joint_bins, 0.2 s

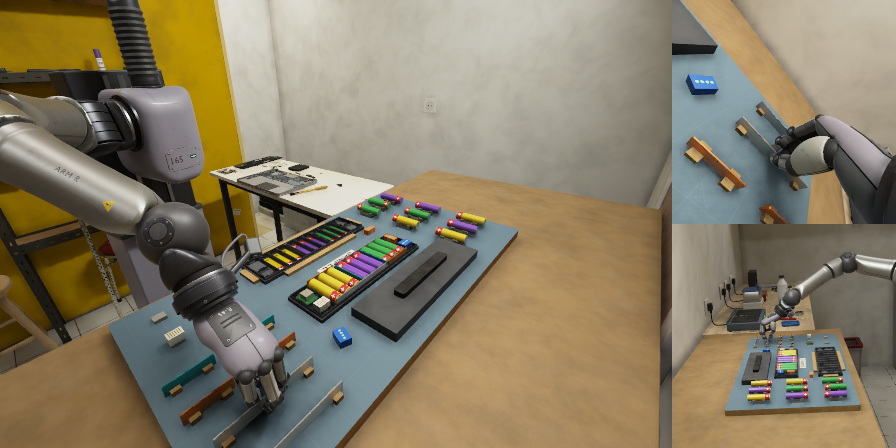R joints 110 44 43 73 -103 -31 56, 655 -293 37, 8 -1 -100, 98 -20 8, 0, tips 13 35 104, 21 44 105, 5 45 105, -8 34 49. Torso joints 749. Base. Camera 848 -435 350, -49 75 -44, 85 53 -4

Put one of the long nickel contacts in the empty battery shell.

135 130 128 134 130 123 127 0 128 128 128 128 128 128 128 128 128 128 128 128 128 128 128 128
